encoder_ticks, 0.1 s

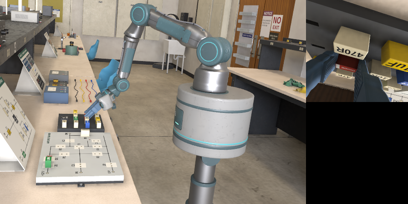R joints 40 67 102 -57 -35 15, 580 -306 47, 66 7 -75, -10 99 1, 36. Torso joints 422. Base. Camera 498 1468 597, -14 -96 -24, -99 12 9
2504,2805,3211,1394,1650,2215,36,422,0,0,2048

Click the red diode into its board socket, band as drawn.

2504,2791,3221,1391,1653,2220,0,422,0,0,2048
